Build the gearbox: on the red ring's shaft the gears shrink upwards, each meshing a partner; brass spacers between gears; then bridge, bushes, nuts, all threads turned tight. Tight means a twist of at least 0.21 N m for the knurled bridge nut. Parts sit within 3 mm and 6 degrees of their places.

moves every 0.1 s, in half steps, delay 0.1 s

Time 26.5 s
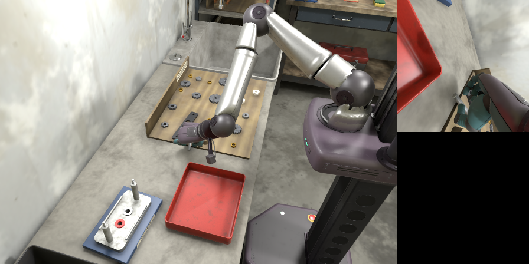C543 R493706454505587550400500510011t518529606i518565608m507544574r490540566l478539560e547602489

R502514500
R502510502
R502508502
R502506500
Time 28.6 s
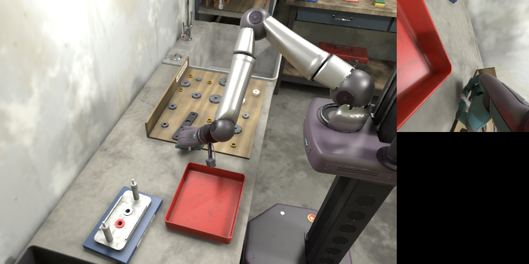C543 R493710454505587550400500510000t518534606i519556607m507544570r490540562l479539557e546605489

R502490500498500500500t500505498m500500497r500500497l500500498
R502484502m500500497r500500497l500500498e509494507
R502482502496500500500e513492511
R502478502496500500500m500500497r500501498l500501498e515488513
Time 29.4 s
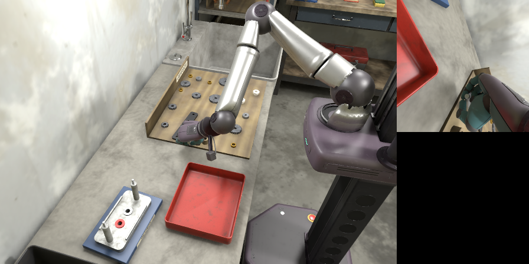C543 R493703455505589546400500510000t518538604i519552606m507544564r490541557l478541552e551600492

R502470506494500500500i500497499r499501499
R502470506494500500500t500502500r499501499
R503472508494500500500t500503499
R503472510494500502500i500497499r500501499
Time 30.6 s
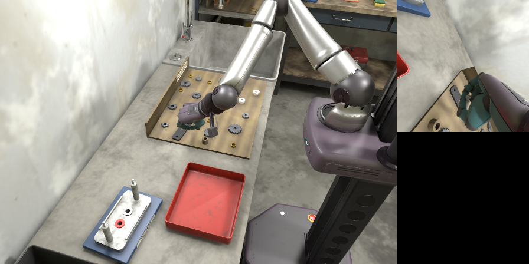C543 R494689460504593537400500510000t518539606i520551607m507545563r490543556l478541551e565588497

R503484508
hold
R502494502496500500500
R502496500490500501500
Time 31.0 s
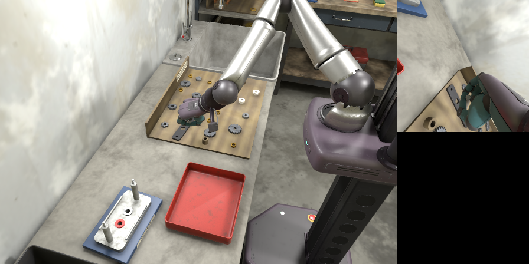C543 R494687461504593536400500510000t517539606i520551607m507545563r490543556l478541551e566586498

R502494502482500503500e530508526
R502494502474500504500
R504494502470500504500
R502494502468500504500
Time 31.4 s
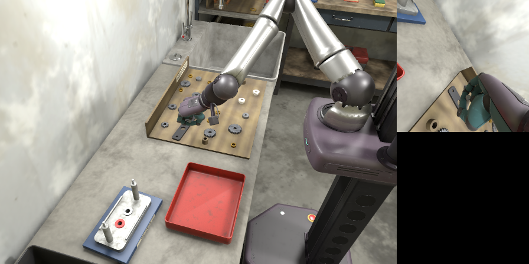C543 R494686461502597523400500510000t517539606i520551607m507545563r490543556l478541551e573587503

R502492500468500504500
R502492500468500504500e546520531
R502492500468500502500e544522531
R502494502468500502500
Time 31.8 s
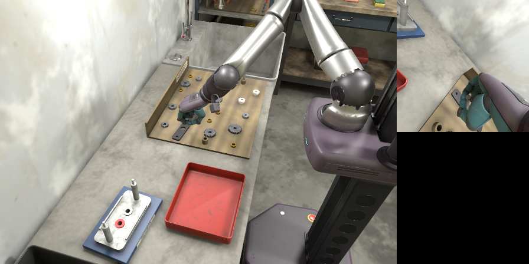C543 R494685460500600503400500510000t517539606i520551607m507545563r490543556l478541551e581590508

R502494502468500504500
R502494502470500504500
R502494500476500504500
hold
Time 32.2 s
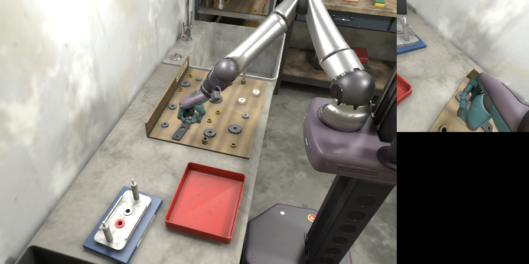C543 R494685460499599485400500510000t517539606i520551607m507545563r490543556l478541551e588594512

hold
hold
R502498500
hold
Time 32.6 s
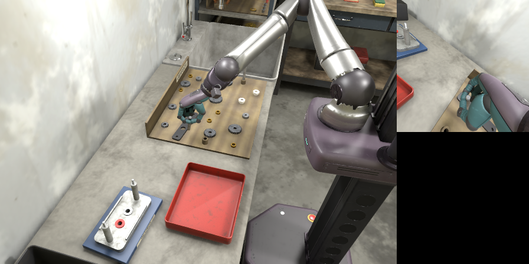C543 R494685460498598483400500510000t517539606i520551607m507545563r490543556l478541551e588594513

R502498500500502500500
hold
R502496498500504500500
R502494498500506500500
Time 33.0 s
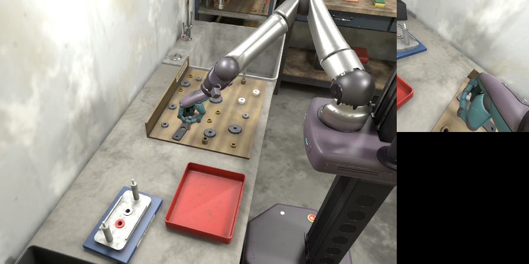C543 R494684460498598482401500511000t517539606i520551607m507545563r490543556l478541551e588594513

R504494496500508500500
R504494496500508500500
R506494496502510500500
R506492496502514500500
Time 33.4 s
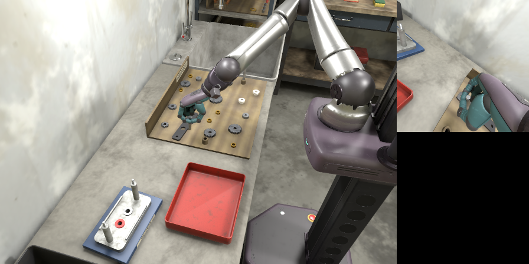C543 R494684459497598483401500516000t517539606i520551607m507545563r490543556l478541551e588594512

R506492494500518500500
R506492494500522500500e494506500
R508492493500524502500e492508501
R509492491500528502500e488504499
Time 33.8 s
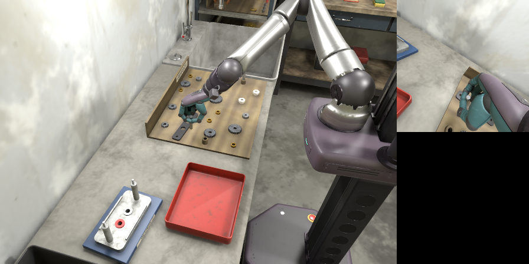C543 R495683459495598483404500529000t517539606i520551607m507545563r490543556l478541551e587594512

R509490491500532500500e482500493
R509492491500534500500
R509494491502536500500
R511494491502536500500
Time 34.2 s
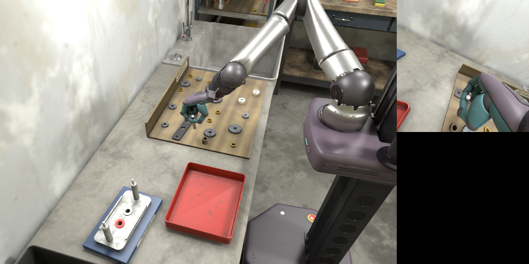C543 R496681457491598485412500548000t517540606i520550607m507545563r490543556l478541551e584594511

R511494491502538500500
R511496491500538500500e461500483
R511498491500538500500e461504485
R511498491500538500500e461504485
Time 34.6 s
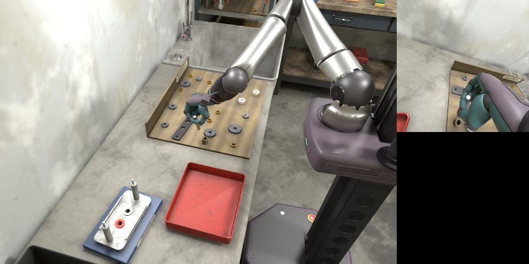C543 R498681456488598487426500568000t517540606i520550607m507545563r490543556l478541551e577593508

R512498493500536500500
R512498493500534500500
R510498495500530500500
R510500495500528498500
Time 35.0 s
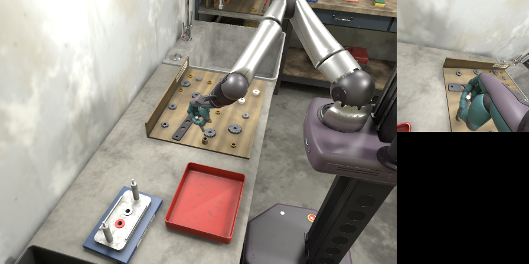C543 R499681455485598490443500582000t517540606i520550607m507545563r490543556l478541551e571593505

R508498495502524498500
R508498495502522500500
R506498498500518500500
R506500498500514500500
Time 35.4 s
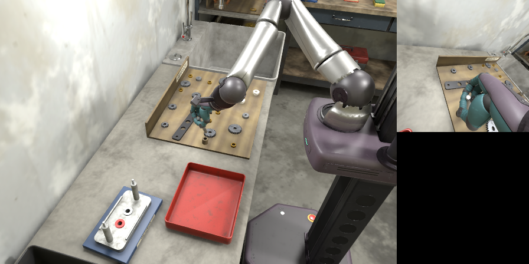C543 R500681454484598492455500589000t517540606i520550607m507545563r490543556l478541551e567593502

R506500500500512500500
R504498498500508500500e492506499
R504498498500508500500e492510501
Re494506498
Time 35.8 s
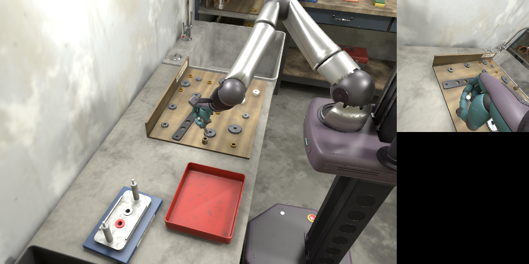C543 R501681454484598493461500592000t517540606i520550607m507545563r490543556l478541551e565594501

hold
R502498500500502500500
hold
hold
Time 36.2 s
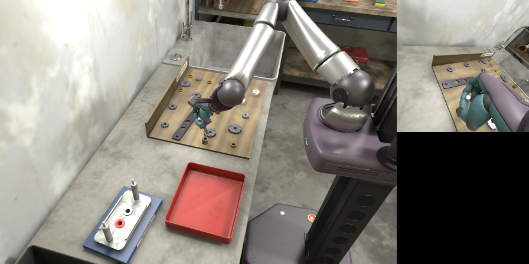C543 R501681454484598493462500593000t517540606i520550607m507545563r490543556l478541551e564594501

R502500502
R500502504
R498506506
R499508508
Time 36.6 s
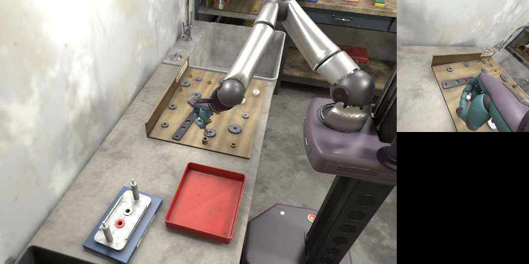C543 R501682455484598493462500593000t517540606i520550607m507545563r490543556l478541551e564595501

R497510510
R497510512
R497508510
R498508506
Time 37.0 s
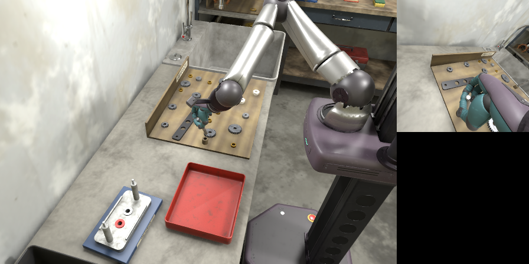C543 R500684457484598493462500593000t517540606i520550607m507545563r490543556l478541551e565596502

R500506500
R502506496
R502506494
R501506492
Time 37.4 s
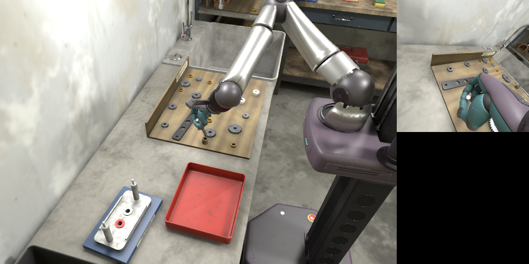C543 R499685456484598493462500593000t517540606i520550607m507545563r490543556l478541551e564596502

R501506492
R502504494
R502504496
R502502496
